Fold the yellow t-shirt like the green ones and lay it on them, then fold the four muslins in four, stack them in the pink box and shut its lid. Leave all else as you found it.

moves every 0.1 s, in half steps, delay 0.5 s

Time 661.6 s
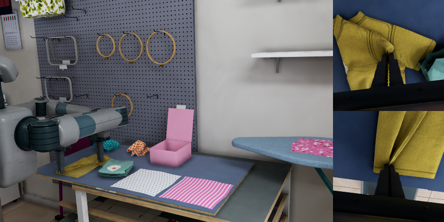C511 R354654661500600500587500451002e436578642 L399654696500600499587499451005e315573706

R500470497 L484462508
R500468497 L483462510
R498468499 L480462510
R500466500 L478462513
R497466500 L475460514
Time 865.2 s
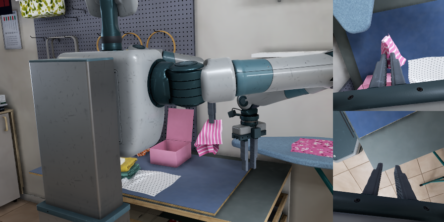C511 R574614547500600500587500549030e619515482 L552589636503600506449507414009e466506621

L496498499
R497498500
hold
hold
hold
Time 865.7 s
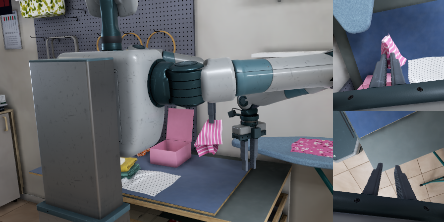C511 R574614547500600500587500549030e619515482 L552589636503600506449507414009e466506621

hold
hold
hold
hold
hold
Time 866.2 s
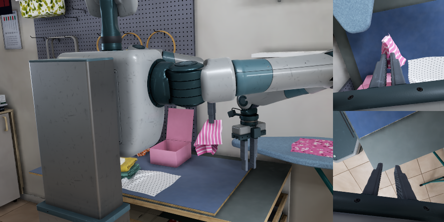C511 R574614547500600500587500549030e619515482 L552589636503600506449507414009e466506621

hold
hold
hold
hold
hold
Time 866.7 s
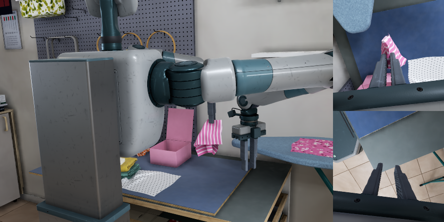C511 R574614547500600500587500549030e619515482 L552589636503600506449507414009e466506621

hold
hold
hold
hold
hold
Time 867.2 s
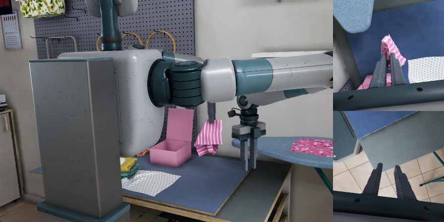C511 R574614547500600500587500549030e619515482 L552589636503600506449507414009e466506621

hold
hold
hold
hold
hold
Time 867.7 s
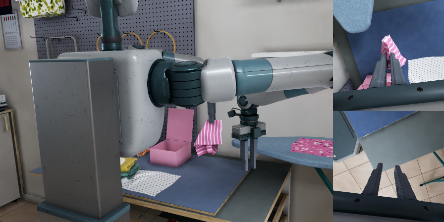C511 R574614547500600500587500549030e619515482 L552589636503600506449507414009e466506621

hold
hold
R500498490 L484498505
R503498480 L471498513
R504498468 L457498518497500500500
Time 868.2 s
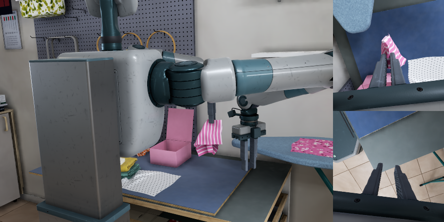C511 R574614547500600500587500549030e619515482 L552589636503600506449507414009e466506621

R504498464 L452498522e466498520
R506498462 L448500524
R507498460 L448500524499500502500
R508498459 L446502522498502503500
R508498459 L447502521
R508498459 L447502521496500502500
R507498460 L449504519
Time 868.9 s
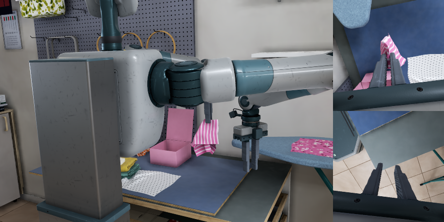C511 R575614543500600500587500549030e619516478 L547589638503600505449506414009e461506623

R506498462 L450506518496500502500
R506498465 L452508514e471502513
R507498468 L457510511
R505498469 L461510509496500502500
R503498475 L466512505
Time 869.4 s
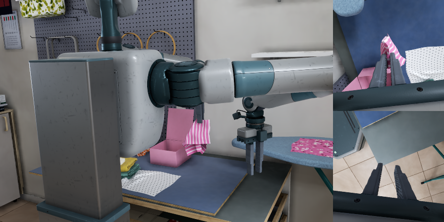C511 R577614536500600500587500549030e620517469 L537590643502600504449504414009e453505627

R503498480 L472514504496500502500
R501498488500500500500 L478518499
R500498493 L485526494
L492540487
L496554482
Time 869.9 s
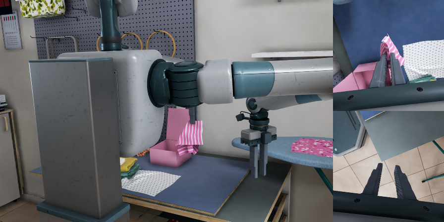C511 R579614529500600500587500549030e619518460 L529591646501600502449502414009e446505630

L500564480
L504568478e520540497
L512566474e525538493
L519558471e533532489
L526552465
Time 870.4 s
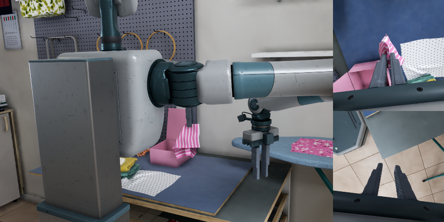C511 R579614526500600500587500549030e619518457 L525596645500600500449500414009e443508632

L532548464
L538544458
L541544458
L541544458
L540542460
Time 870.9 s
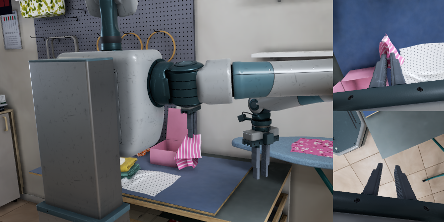C511 R579614527500600500587500549030e619518457 L527608641500600500449500414009e446515631

L537544460
L536544462
L534546463e546532472
L534544463
L533544465
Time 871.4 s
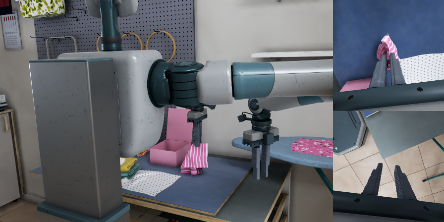C511 R579614526500600500587500549030e619518457 L534618634500600500449500414009e454521628

L533544465
L532542467
L533540465
L532538467
L532536467
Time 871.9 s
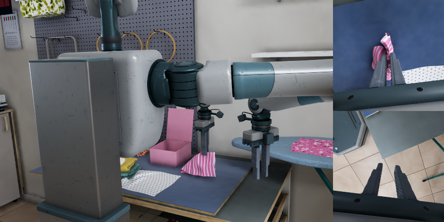C511 R579614526500600500587500549030e619518457 L542627627500600500449500414009e463527623

L532534467
L530532465
L530530465
L528530466
L528528469
